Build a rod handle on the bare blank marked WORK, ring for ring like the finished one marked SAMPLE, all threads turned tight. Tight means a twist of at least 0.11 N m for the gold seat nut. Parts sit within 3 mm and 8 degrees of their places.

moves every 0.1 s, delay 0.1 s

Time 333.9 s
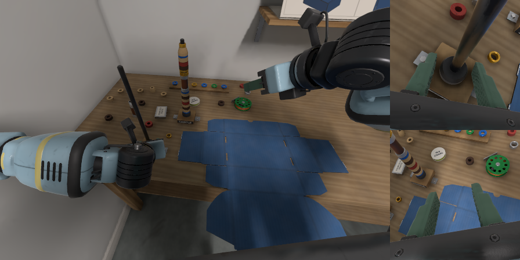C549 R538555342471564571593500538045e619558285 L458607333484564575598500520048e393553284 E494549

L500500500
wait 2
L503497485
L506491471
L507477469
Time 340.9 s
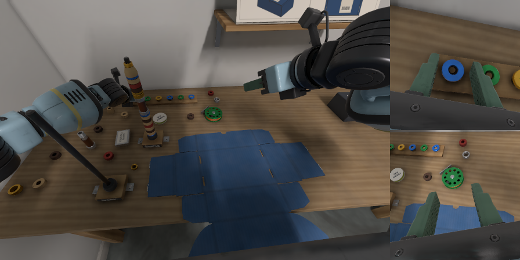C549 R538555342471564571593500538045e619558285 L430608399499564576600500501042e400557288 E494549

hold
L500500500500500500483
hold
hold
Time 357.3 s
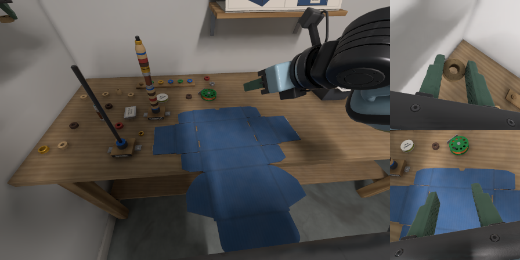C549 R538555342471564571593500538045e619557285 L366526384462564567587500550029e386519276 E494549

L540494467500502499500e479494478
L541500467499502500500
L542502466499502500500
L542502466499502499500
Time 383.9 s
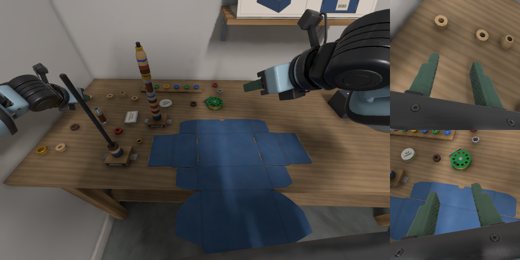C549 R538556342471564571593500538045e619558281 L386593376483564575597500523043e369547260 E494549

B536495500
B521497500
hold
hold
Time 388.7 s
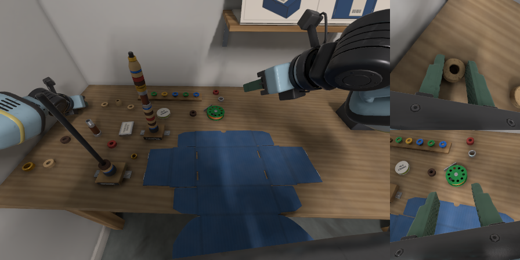C549 R538556342471564571593500538045e619558284 L368611391478564573596500529029e383558276 E494549

L513465492500503500500
L524464485500506500500e479478483
L531466480500509500500
L535471477500510500500
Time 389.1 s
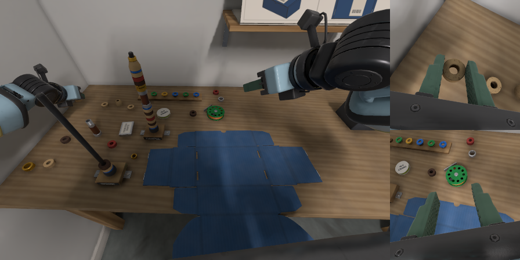C549 R538556342471564571593500538045e619558284 L375596387482564575597500524029e376550271 E494549

L537473476500510500500
L537472477500510499500
L537472477499510499500
L537472477499510500500
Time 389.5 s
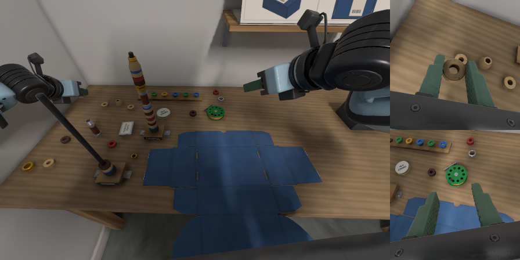C549 R538556342471564571593500538045e619558284 L391584376493564577600500509029e368545263 E494549

L537472477500510500500
L537472477500510500500
L537472477499510500500
L538472477499510500500e498487496
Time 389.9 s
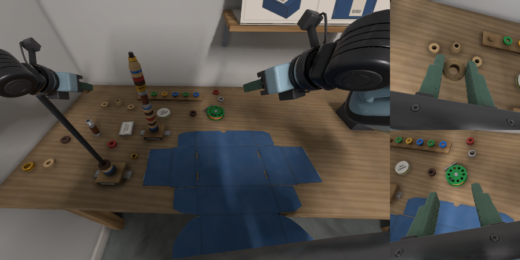C549 R538556342471564571593500538045e619558284 L407572366504564577600501494029e365540258 E494549

L538471477500510499500e498486495
L537472476500510499500
L537471477500510500500
L537473477499510500500
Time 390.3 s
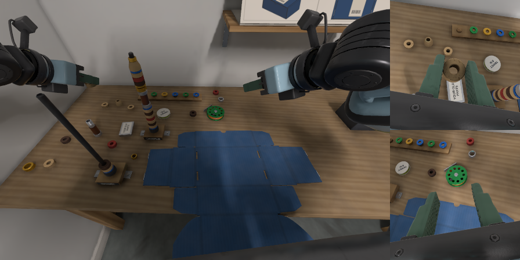C549 R538556342471564571593500538045e619558285 L423560355515564575598500480029e364535256 E494549

L537472477499510500500
L537472477500510500500
L538472477500509500500
L539473478500508500500e510481509
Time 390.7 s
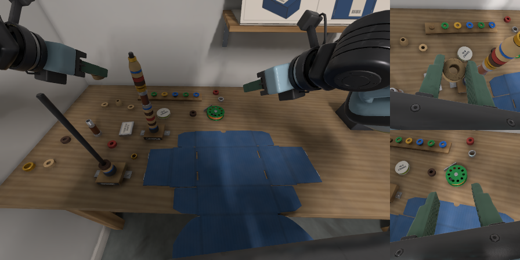C549 R538556342471564571593500538045e619558284 L437549346525564573594500467029e366530258 E494549

L541474480500506500500
L543476481499504500500
L545477483
L546478485
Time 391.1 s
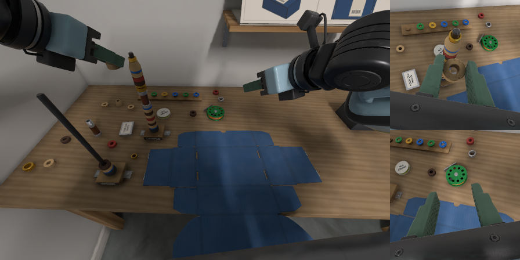C549 R538556342471564571593500538045e619558285 L457536336532565570591500458029e372522263 E494549

L548480487500499500500e531474521
L547482488501497499500e536473520
L542485490501497500500e535476517
L535488493500497500500
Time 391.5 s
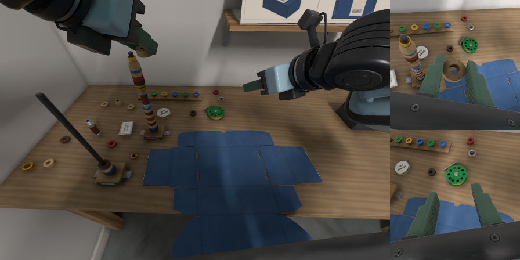C549 R538556342471564571593500538045e619558285 L477528330530564571592500461029e386511272 E494549

L520493496
hold
hold
hold
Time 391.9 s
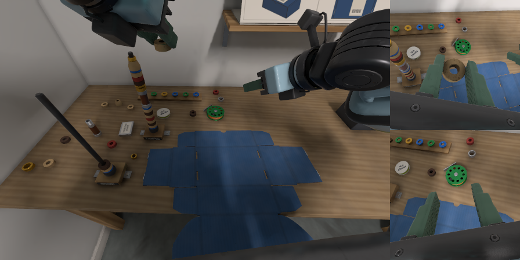C549 R538556342471564571593500538045e619558285 L484525329528564571593500463029e395505276 E494549

B500500501
B498501509
B495502523
B492502539
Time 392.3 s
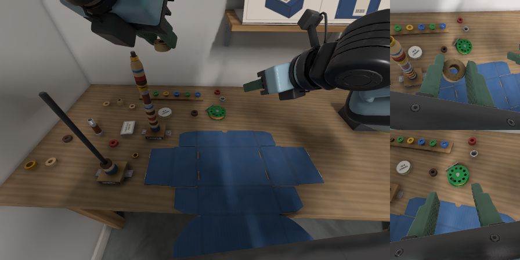C549 R537556342471564571593500538045e619558283 L484525328528565571593500463029e395505277 E494549

B490503553
B488504562
B487504568
B486504569
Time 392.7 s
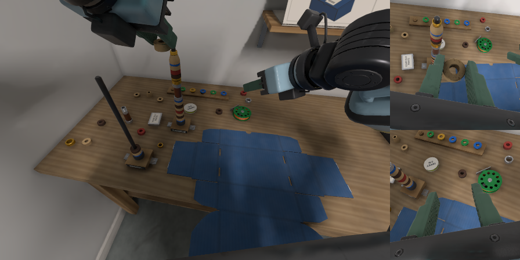C549 R537556342471564571593500538045e621558282 L484525329528564571593500463029e397506279 E494549

B487504566
B489504559
B491503548
B494502533
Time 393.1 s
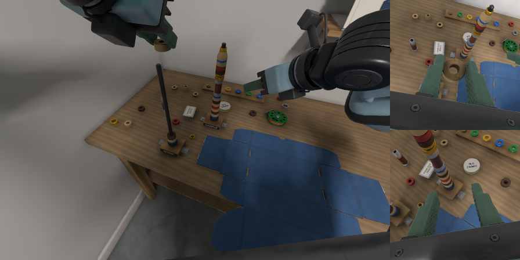C549 R538556342471564571593500538045e621558283 L484525329529564571593500463029e396506279 E494549

B497501517
hold
hold
hold
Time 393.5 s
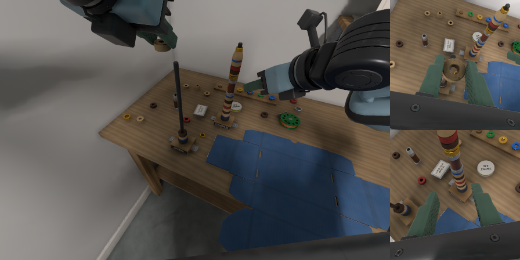C549 R538556342471564571593500538045e619558285 L484525329529564571593500463029e394506276 E494549

hold
R502501502500501500500 L500501500
R516510511500504500500 L500507500
R531519522500507500500 L499514499
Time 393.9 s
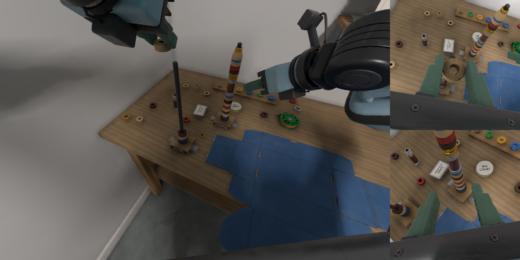C549 R539556343472564571593500537045e619558284 L484526329528564571593500463029e395506276 E494549

R539523527500509500500 L499516499
R539523527500509500500 L499515500
R539524526500509500500 L499510500
R538524527500510500500
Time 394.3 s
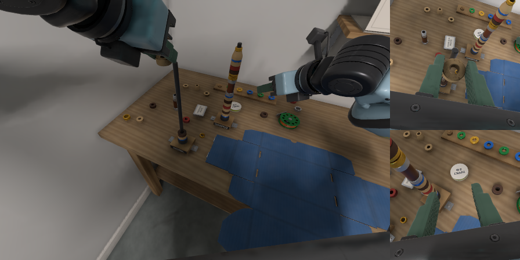C549 R555566354481564574597500524045e625560277 L484532328528564571593500463029e393509277 E494549

R538523527500510500500
R539522527500509500500
R539523526501509500500
R538523526501510499500
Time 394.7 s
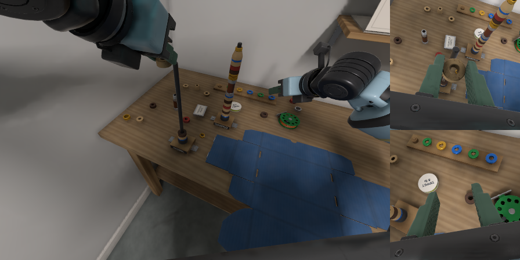C549 R572576366492565576599500510045e628562272 L484532328528564571593500463029e393509277 E494549

R538523527500510499500
R538523527500509500500
R538523527500509500500
R538523526500510500500
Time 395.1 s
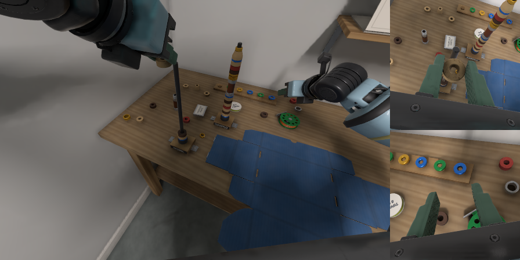C549 R589586378503564576600500496045e628565271 L484532328528564571593500463029e393509277 E494549

R538523526500510500500
R538523527501509500500
R537523527501509500500
R535521525500509499500
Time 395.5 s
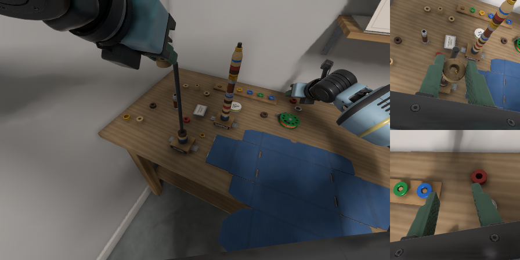C549 R606597389514564575598500482045e624568274 L484532328528564571593500463029e393509277 E494549

R522513516500506499500
hold
hold
hold
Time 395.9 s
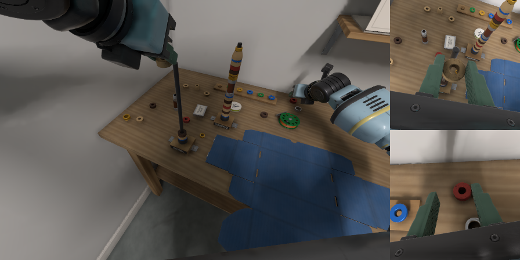C549 R614601395519564574597500475045e620570279 L484532328528564571593500463029e393509277 E494549

hold
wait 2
L500500501
hold
hold
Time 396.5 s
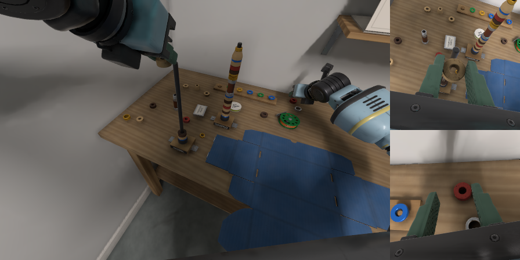C549 R614601395519564574597500475045e620570279 L484532329528564571593500463029e393509277 E494549

hold
R506509509 L504501509
R511519517 L508502518
R509524515 L510503523
R505522508 L509503521
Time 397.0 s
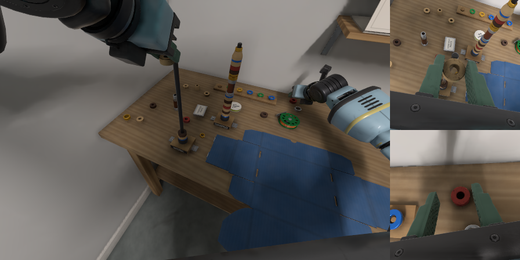C548 R616605399519564574597500475045e617571281 L486533332528565571593500463029e396510279 E494549

R502514503 L505506511
R500505500500500500481 L502512503
R500500500 L500522500
L500532500e496512503
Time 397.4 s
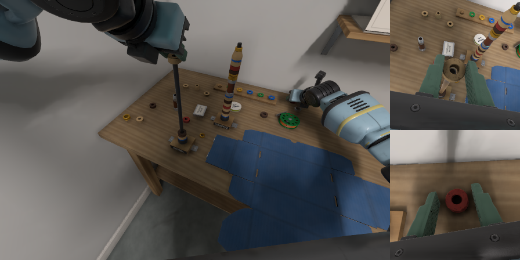C549 R617611401519564574597500475044e614573283 L488536338528564571593500463029e398512282 E494549

L501543500
L500549499
L500552499
L500552499
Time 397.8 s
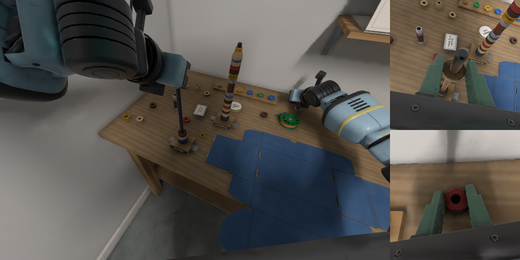C549 R618611401519564574597500475029e614573283 L488553338528564571593500463029e397520284 E494549

L501552500
L501551500
L500551500e500528504
L500549499
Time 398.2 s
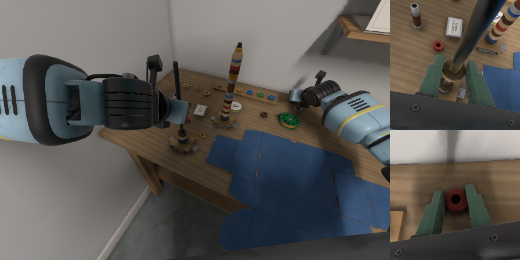C549 R618611401519564574597500475029e614573283 L488576338528564571593500463029e397533287 E494549

L501541499
L501530499500500499514
L501516499
hold
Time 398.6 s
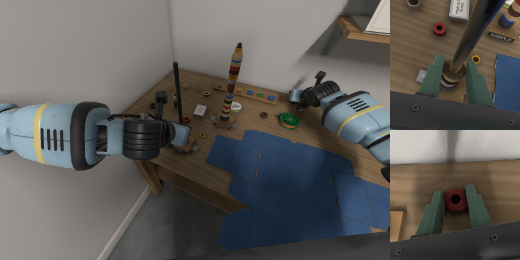C549 R618611401519564574597500475029e614573283 L488594338528564571593500463030e398544288 E494549

hold
hold
hold
hold
R500488500 L495497488
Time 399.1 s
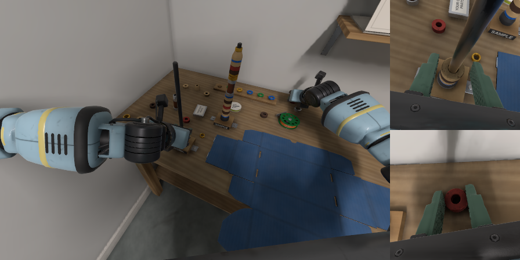C549 R618611401519564574597500475029e614573283 L488595338529564571593500463043e398545288 E494549

R497477499500499500500 L492495476
R486472492500497500500 L503493471500502500500
R474475485500494500500 L518493474500503500500
R467481481500493500500 L529494485500503500500
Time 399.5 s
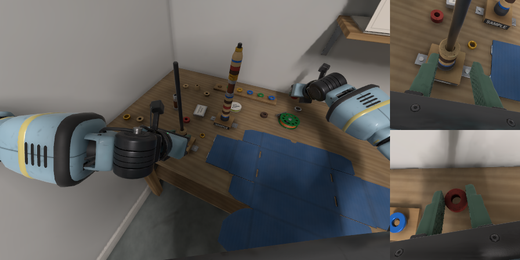C549 R614602398517564575598500478029e617570282 L489593328530564571592500461043e396544287 E494549

R462488479500492501500 L530497495500503500500
R459491479500491501500 L519499500
R459490478500491500500 L506500500
R459490477499491500500
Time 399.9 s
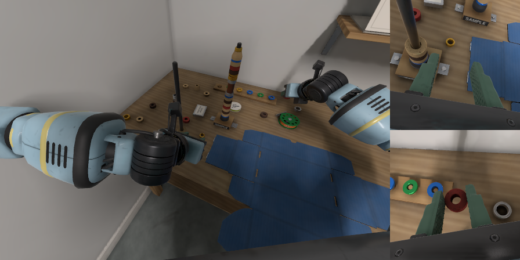C549 R597596390508564577600500490029e622569277 L498592326532564570591500458043e404544291 E494549

R459491478499491500500
R461492479500491500500
R466493482500492500500
R480495489
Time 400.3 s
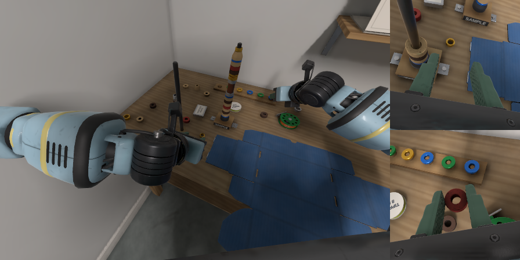C549 R580592380498564577600499503029e624569275 L498592326532564570591500458043e405544291 E494549

R493498496
hold
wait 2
B500500499
B502499490
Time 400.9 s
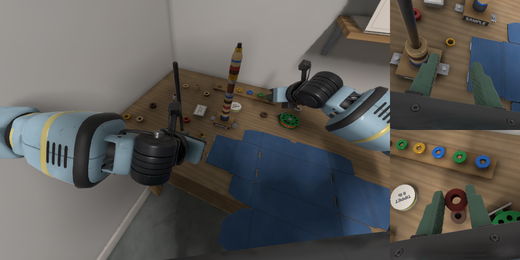C549 R576591378496564576600500505029e624569275 L498592326532564570591500458043e405544291 E494549

B505497474
B509496458
R501501501500499501500 B511494445
B512493438
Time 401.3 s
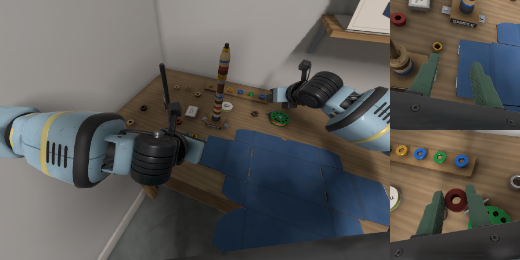C548 R577591378496564577600499505029e624569275 L498592326532564570591500458043e405544291 E494549

R501500500500500500500 B512493436
B512494441
B510496452
B506497467
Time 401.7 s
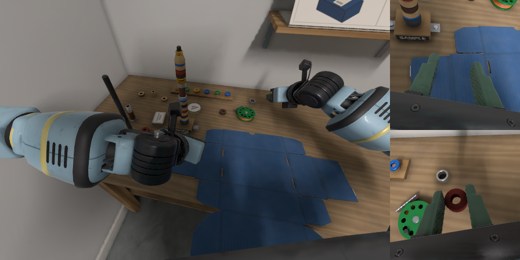C549 R576591378495564577600500506029e624569275 L498592326532564570591500458043e404544291 E494549

B502498484
hold
hold
hold
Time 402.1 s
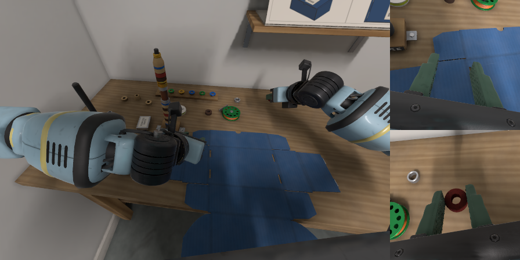C549 R576591378495564577600500506029e624569275 L498592326532564570591500458043e404544291 E494549

hold
hold
R482491490500496500500 L500482500
R463482480500492500500 L500463500
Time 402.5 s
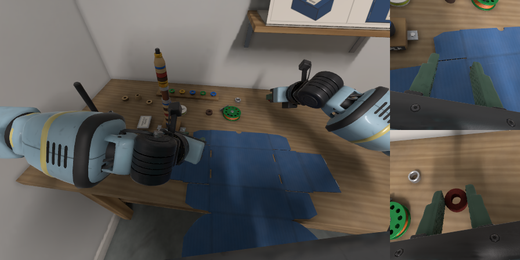C549 R576591378496564577600500506029e624569275 L498592326532564570591500458043e404544291 E494549

R456478476500491500500 L500451500
R457479476500491500500 L499447500
R457479476500490501500 L497446502
R457479476499490501500 L494447505
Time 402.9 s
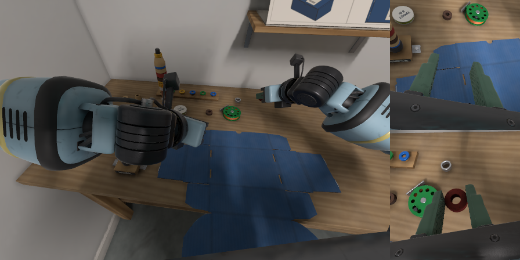C549 R562584370488564576599500516029e622568277 L498575326532564570591500458043e404532290 E494549

R456479477499491500500 L488449510500499500500
R456479477500491500500 L481454516
R456479477500490500500 L472462522500499500500
R456479476500490500500 L466469527500498500500
